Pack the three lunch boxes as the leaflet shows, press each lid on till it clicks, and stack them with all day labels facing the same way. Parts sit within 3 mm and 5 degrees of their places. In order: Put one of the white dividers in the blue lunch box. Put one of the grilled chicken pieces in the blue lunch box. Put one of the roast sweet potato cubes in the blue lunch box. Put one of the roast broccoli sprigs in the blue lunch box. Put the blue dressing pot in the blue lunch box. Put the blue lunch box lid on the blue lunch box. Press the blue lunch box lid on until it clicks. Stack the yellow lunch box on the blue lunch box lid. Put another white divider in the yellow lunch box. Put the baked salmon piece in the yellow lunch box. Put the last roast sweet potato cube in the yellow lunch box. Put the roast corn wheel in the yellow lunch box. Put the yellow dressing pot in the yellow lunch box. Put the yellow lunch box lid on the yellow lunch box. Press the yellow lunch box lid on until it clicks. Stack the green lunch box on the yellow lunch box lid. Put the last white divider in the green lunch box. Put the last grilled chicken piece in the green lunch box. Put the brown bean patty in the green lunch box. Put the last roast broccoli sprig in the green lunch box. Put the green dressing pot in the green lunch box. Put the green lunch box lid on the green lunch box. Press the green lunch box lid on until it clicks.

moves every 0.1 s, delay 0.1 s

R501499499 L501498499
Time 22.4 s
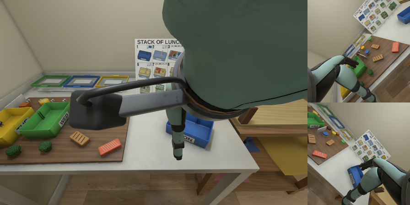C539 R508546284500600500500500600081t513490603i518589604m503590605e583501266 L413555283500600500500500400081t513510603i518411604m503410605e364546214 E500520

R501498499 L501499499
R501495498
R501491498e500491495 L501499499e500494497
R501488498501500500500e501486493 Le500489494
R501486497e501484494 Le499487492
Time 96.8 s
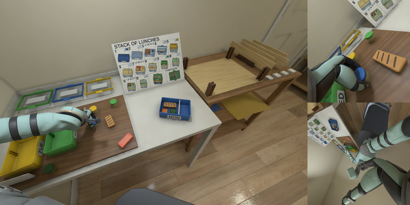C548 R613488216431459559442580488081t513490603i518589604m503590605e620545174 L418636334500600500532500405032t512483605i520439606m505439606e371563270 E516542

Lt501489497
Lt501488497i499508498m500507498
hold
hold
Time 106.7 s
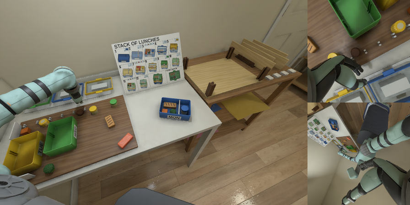C548 R613488216431459559442580488081t513490603i518589604m503590605e620545174 L387623369450553569469415543019t513476604i520445605m506445605e379569284 E516542

L463501501506516504500
L468503501506514503500
L473504501506512502500
L482506500504508501500
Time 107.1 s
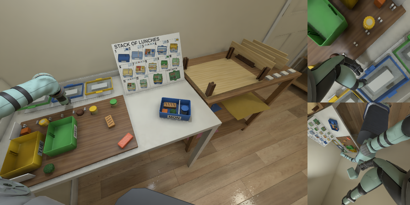C548 R613488216431459559442580488081t513490603i518589604m503590605e620545174 L372624371466545583483410541019t513476604i520445605m506445605e374566276 E516542

L491508499502505501500
L496505499
hold
hold
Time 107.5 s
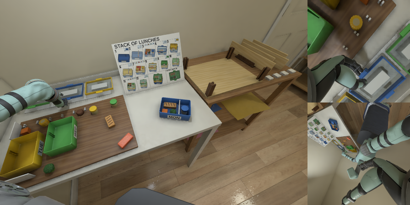C548 R613488216431459559442580488081t513490603i518589604m503590605e620545174 L367627371473541587488409539019t513476604i520445605m506445605e373568274 E516542

hold
hold
L501499499
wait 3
L500502500
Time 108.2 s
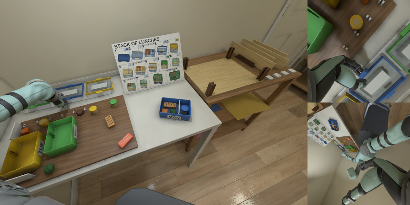C548 R613488216431459559442580488081t513490603i518589604m503590605e620545174 L367627371473541587488409539019t513476604i520445605m506445605e373568274 E516542

L501506500
L501509500
L500511500
L499510500
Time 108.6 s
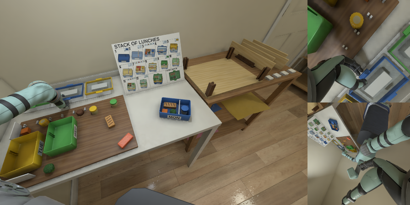C548 R613488216431459559442580488081t513490603i518589604m503590605e620545174 L367630371473541587488409539019t513476604i520445605m506445605e374570274 E516542

L500509499
L499505502
L498501505
L498500506
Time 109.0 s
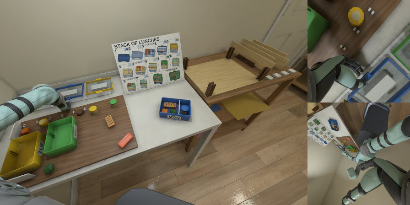C548 R613488216431459559442580488081t513490603i518589604m503590605e620545174 L367634372473541587488409539019t513476604i520445605m506445605e375573275 E516542

L498499505
L498498503
hold
hold
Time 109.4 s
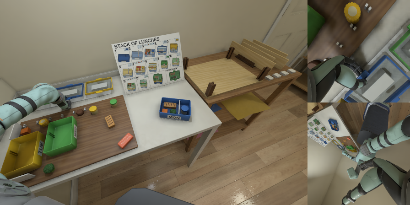C548 R613488216431459559442580488081t513490603i518589604m503590605e620545174 L366635374473541587488409539019t513476604i520445605m506445605e377575277 E516542

Lt500498500i500502500m500502500
Lt500496500i500504500m500504500
Lm500504500
Lt500496500i500504500m500505500
Lt500497500i500504500m500505500
